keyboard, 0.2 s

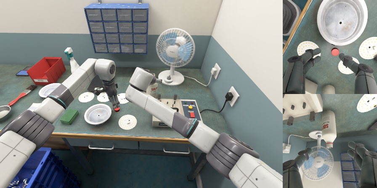R 43 459 630, 19 60 78, -97 0 23, 94, tips 0 -56 145, 12 55 147, -12 55 147. L -168 576 563, 0 100 0, -53 0 84, 46, tips 0 32 145, 12 -31 147, -12 -31 147. Camera 673, 0 67 74, 100 1 0

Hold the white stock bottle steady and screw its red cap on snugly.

R> f17 s1 L> d1 f16 s1
